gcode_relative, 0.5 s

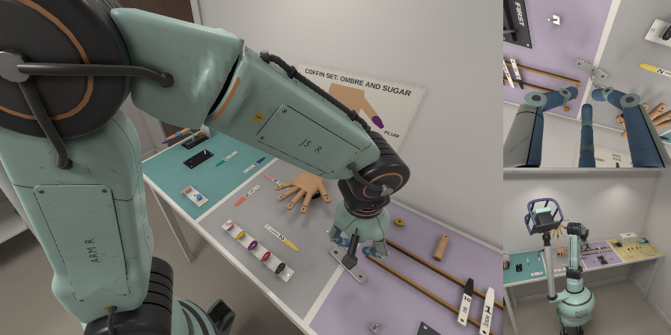R 352 -207 989, 22 -8 -97, 26 96 -2, 23, tips 0 -24 145, 15 8 144, -15 8 144. Base. Camera 22 -243 1449, 51 55 -66, 69 -72 -6

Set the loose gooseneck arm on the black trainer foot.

G91 G1 X-2.6 Y-1.5 Z-3.4 A-2.0 B1.0 C2.2 S32.3
M100 (thumb) 0.0 0.6 -0.3
M100 (index) 0.9 -0.5 -0.1
M100 (middle) -0.9 -0.5 -0.1
